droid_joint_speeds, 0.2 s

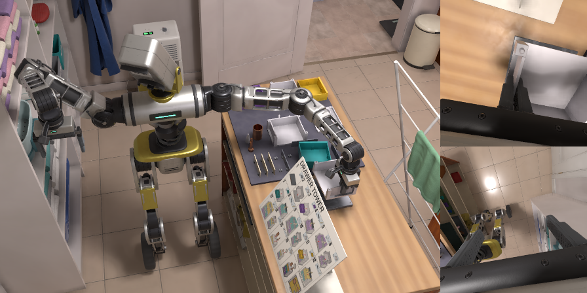R joints 2 137 25 93 -39 106 -159, 322 -335 458, 0 0 -100, 0 -100 0, 110. L joints 90 79 -97 60 93 -84 -107, 393 623 113, 0 1 -100, -100 -3 0, 4. Torso joints 457. Base. Camera 1411 -35 1547, -67 12 -73, 19 98 -1

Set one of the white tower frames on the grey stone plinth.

[0.00, 0.00, 0.00, 0.00, 0.00, 0.00, 0.00, 0.00, -0.34, -0.06, -0.05, -0.09, 0.16, 0.37, -0.04, 1.00, 0.000, 0.000, 0.000, 0.00]
